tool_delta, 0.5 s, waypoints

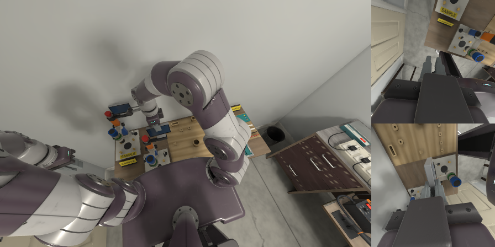R -140 550 310, 7 99 -8, 26 -9 -96, 13. L -436 513 109, 0 100 0, 91 0 41, 13. Base. Camera 929, 0 86 52, 100 0 0

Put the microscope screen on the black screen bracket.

R500503503505498500487 L500500500500500500500 B500500500
